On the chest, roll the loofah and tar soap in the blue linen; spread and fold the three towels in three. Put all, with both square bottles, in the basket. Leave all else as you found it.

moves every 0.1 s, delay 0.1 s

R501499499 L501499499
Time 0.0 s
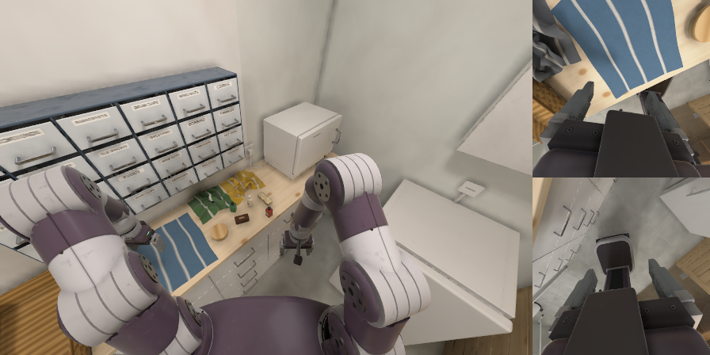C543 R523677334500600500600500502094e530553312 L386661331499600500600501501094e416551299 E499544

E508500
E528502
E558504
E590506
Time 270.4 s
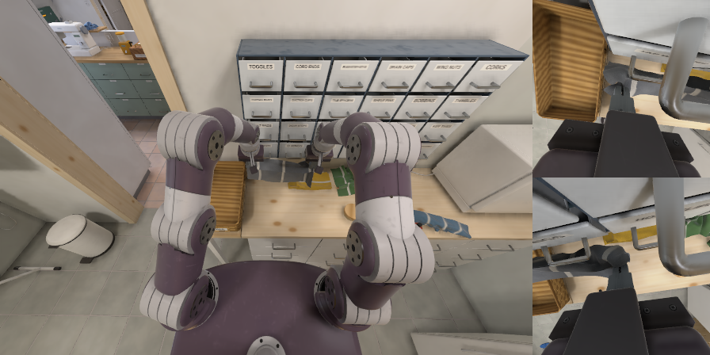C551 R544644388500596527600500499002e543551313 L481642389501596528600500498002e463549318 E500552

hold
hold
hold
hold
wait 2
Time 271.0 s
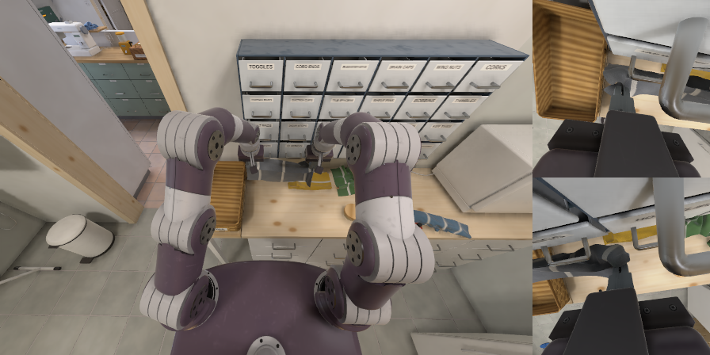C551 R544644388500596527600500499002e543551313 L481642389501596528600500498002e463549318 E500552

hold
hold
R503503498 L503503499
R508507498 L508508498
R515514497 L514514497
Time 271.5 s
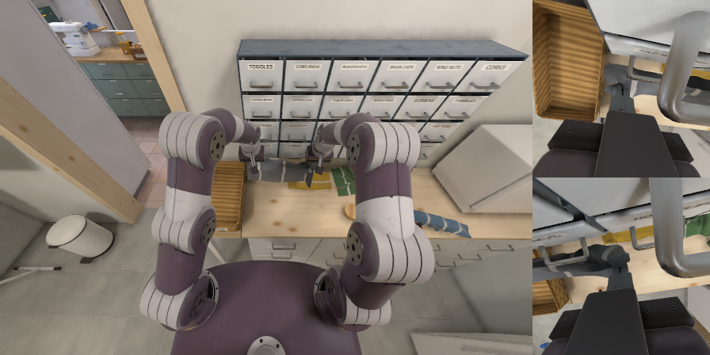C551 R545645388500596527600500499002e544552314 L482644389501596528600500499002e465550319 E500552

R519520496 L519520497499500500500
R520524495499501500500 L520523496
R518524495 L518524494499500500500
R517525493498500499500 L517526493498500500500
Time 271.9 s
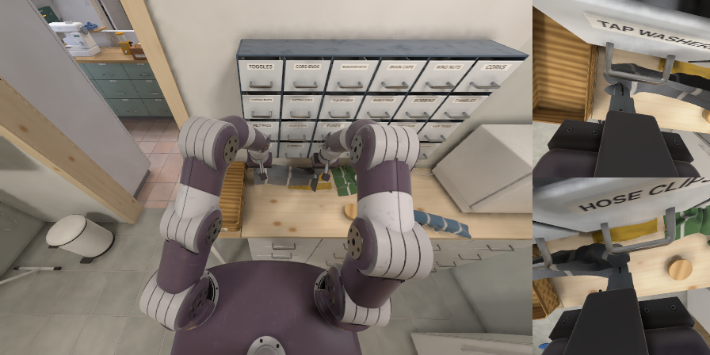C551 R553654387500597526600500498002e547555316 L489653388500597526600500499002e468554321 E500552

R516527491497500499500 L515527491498500500500
R509524489497500500500 L509525488497500499500
R501520484497500500500 L501520484496500499500
R492516476496500500500 L493516476496500500500
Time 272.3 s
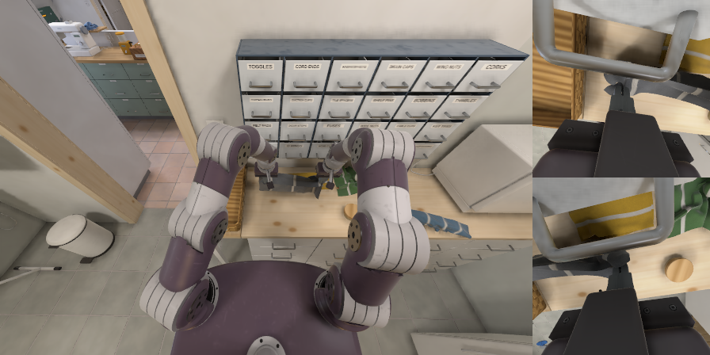C551 R558666383500598522600500499002e550560320 L495664384500598522600500499002e474561325 E500552

R487512471495500500500 L487513470495500500500
R486512469495500500500 L485512469495500500500
R487513471495500500500 L486513471495500500500
R487515471494500500500 L488514472494500500500
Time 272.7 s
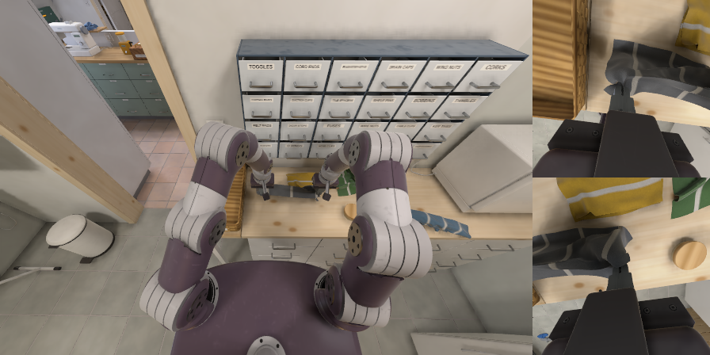C551 R553673370500599514600500499002e549560319 L490672371500599514600500499002e473560325 E500552

R488514474494501500500 L489514474494500500500
R491511480495501500500 L491511479495500500500
R494506486497500500500 L494506486
R497502492 L497502493499500500500
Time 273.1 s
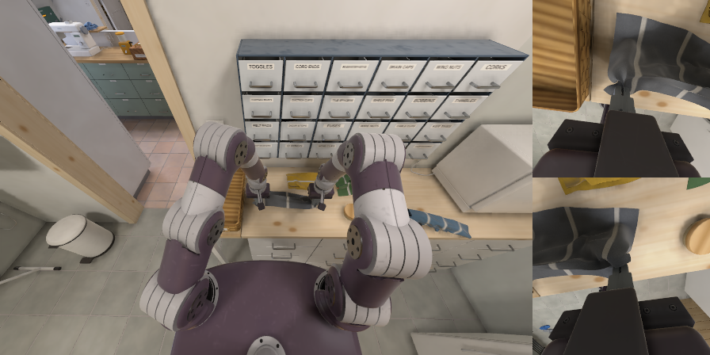C551 R549678361501600507600499498002e547561319 L486677362500600508600500499002e472560325 E500552

hold
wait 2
L499499499
R499500499 L499500498
R498502496499500500500 L498502495499500500500
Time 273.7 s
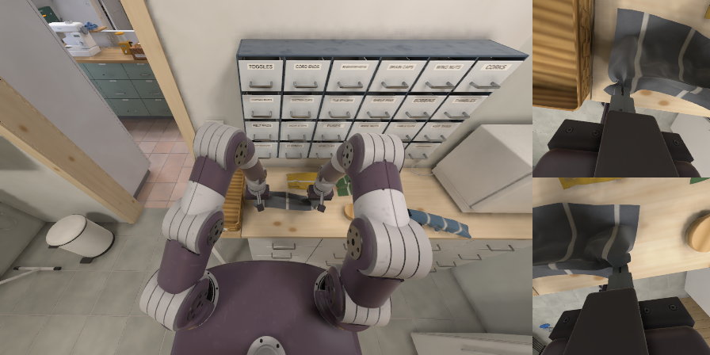C551 R549678360500600507600500499002e546561319 L486677361500600507600500499002e472560325 E500552

R497505491 L497505491
R495510485498500500500 L494510486498500500500
R493513481497500500500 L493514481497500500500
R492516479497500500500 L493516479497500500500
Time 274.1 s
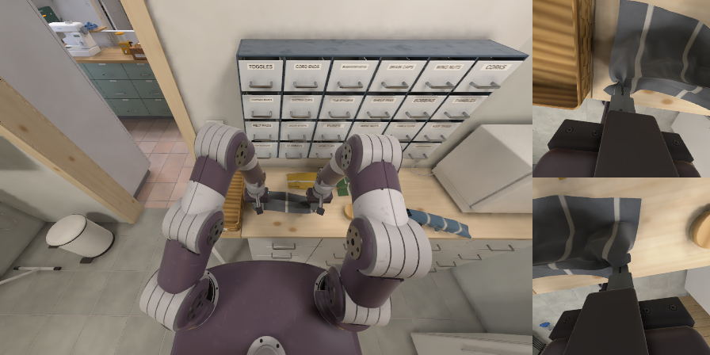C551 R548681357500600505600500499002e546563320 L485680358500600505600500498002e472561326 E500552

R492518480498500500500 L492518479
R493519481498500500500 L492519481498500500500
R494519482 L493519481
R494521483499500501500 L494520483499500500500
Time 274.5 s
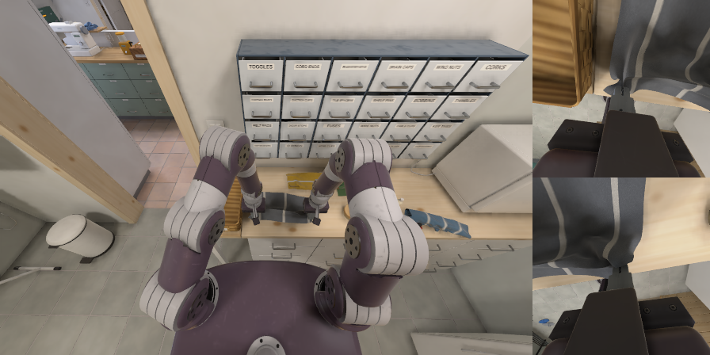C551 R545689349501600501600499499002e544567322 L482688350500600501600500498002e473565329 E500552

R495521485 L495522484
R496522486 L496523486
R497522489 L497523488
R498518492 L498517492
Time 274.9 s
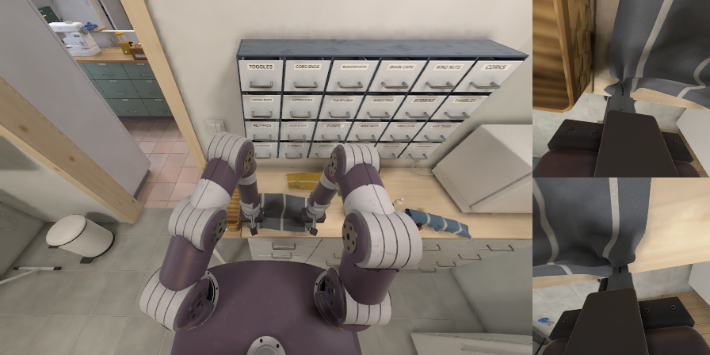C551 R543699342500600500600500499002e543574325 L480698343500600500600500498002e475573332 E500552

R499511495 L499510496
R500504497 L499505497
hold
hold
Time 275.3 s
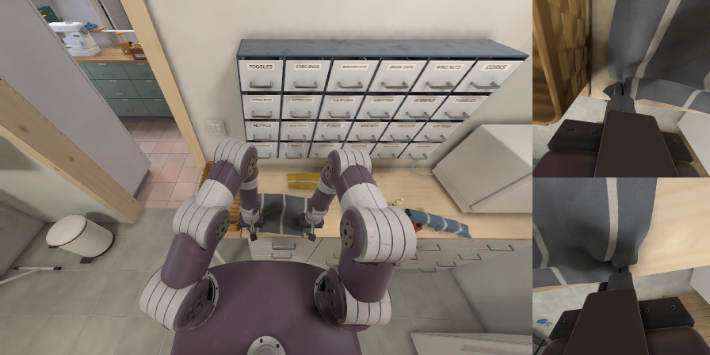C551 R543705340500600500600500499002e543579327 L479704341500600500600500498002e477578334 E500552

hold
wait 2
R499500500 L500500500
R499502501 L500501500
R500503502 L500503499
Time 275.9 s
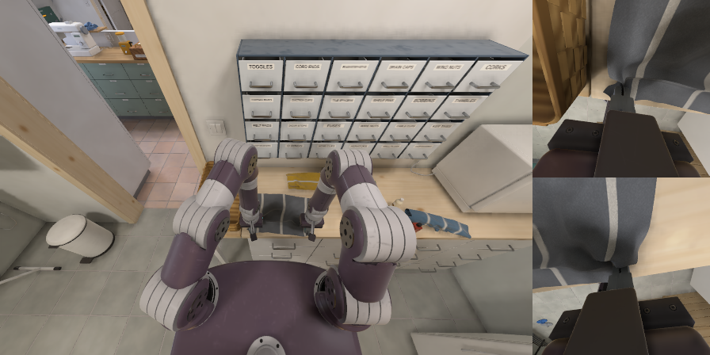C551 R543705340500600500600500499002e543579327 L479704341500600500600500498002e477578334 E500552

R500503503 L499504499
R500503502 L499503500
R499502501 L499502500
hold
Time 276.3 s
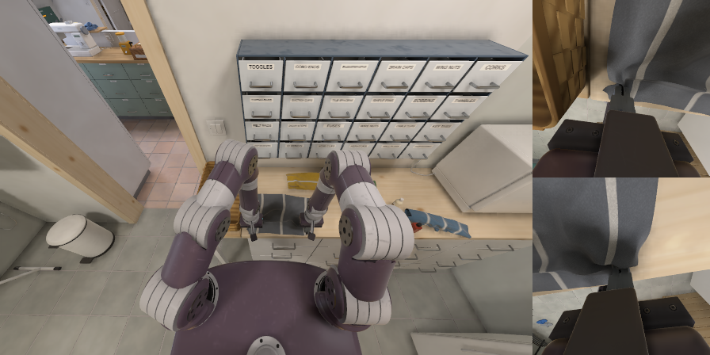C551 R543707342500600500600500499002e543580328 L479705342500600500600500498002e477579335 E500552

hold
R501502500500500499510 L498502499500500500510
R503502500500500499515 L496502499500500500515
R504502500 L495502499
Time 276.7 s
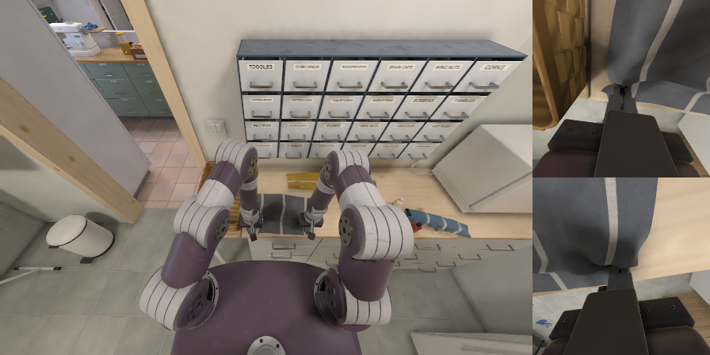C551 R543706342500600500600500499016e543580329 L479705342500600501600500498017e477579335 E500552

R505502499500500500507 L495502499499500500508
R505502498 L495502499
R504502498500500500507 L495502499500500500508
R504502499 L494502499
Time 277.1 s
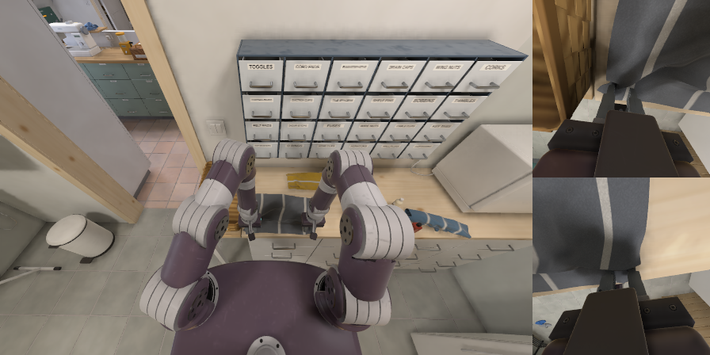C551 R545706342500600500600500499032e545580329 L477705342500600500600500498032e475579336 E500552

R504502499 L494502499
R504502499
hold
L499502498
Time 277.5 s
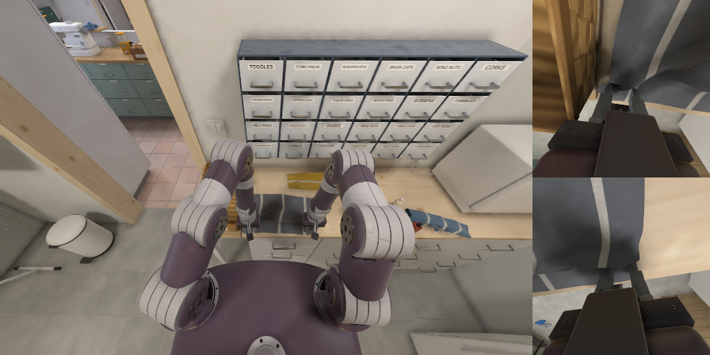C551 R546706342500600500600500499032e546580329 L476705342500600500600500498032e474579336 E500552

hold
hold
R502497499
R503492501500499500500
R504485505500497500500
